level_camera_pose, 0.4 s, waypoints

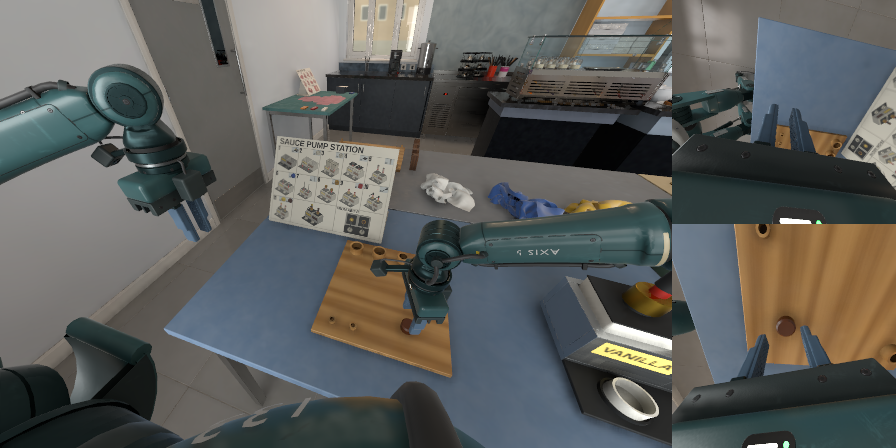R 160 450 248, 0 100 0, 1 0 100, 45. L -245 258 305, 0 100 0, 34 0 94, 17. Base. Camera 518, 0 63 78, 100 0 0
R540612312500600500501500600045 L439564326500600500534500594017 B500500500

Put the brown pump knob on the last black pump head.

R541623313500600500501500600045
